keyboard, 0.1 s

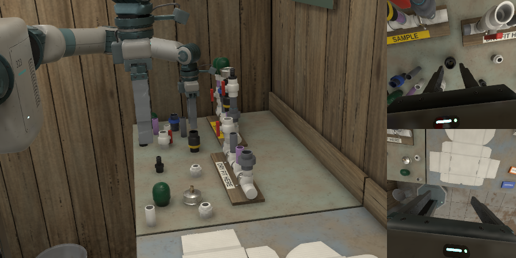R -110 285 793, 0 100 0, 11 0 -99, 128. L -38 565 1551, 0 100 -1, 14 -1 -99, 51. Base. Camera 682, -2 36 93, 100 6 0

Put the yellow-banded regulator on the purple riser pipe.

L> f2
